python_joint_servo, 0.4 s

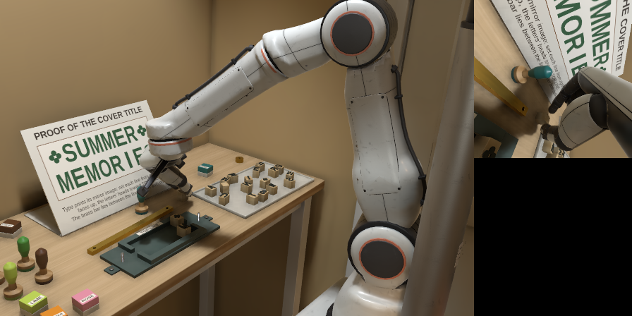R joints -16 9 121 -89 52 47, 615 -32 39, 0 -63 -78, 100 -5 4, 13, tips 22 42 176, 22 90 178, 10 63 91, -14 60 83, -31 57 75. Torso joints 372. Base. Camera -210 731 571, 60 -71 -37, -75 -66 5
arm.servo_j([-0.277, 0.165, 2.103, -1.549, 0.905, 0.827])
arm.gripper.move(0.013)
arm.move_thumb(0.022, 0.042, 0.176)
arm.move_index(0.022, 0.090, 0.178)
arm.move_middle(0.010, 0.063, 0.091)
arm.move_ring(-0.014, 0.060, 0.083)
arm.move_little(-0.031, 0.057, 0.075)
torso.move(0.372)
base.move(0.000, 0.000, 0.000)

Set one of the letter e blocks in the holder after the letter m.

arm.servo_j([-0.082, 0.042, 2.122, -1.031, 0.525, 0.608])
arm.gripper.move(0.022)
arm.move_thumb(0.021, 0.035, 0.177)
arm.move_index(0.021, 0.097, 0.178)
arm.move_middle(0.009, 0.060, 0.103)
arm.move_ring(-0.014, 0.057, 0.092)
arm.move_little(-0.030, 0.056, 0.081)
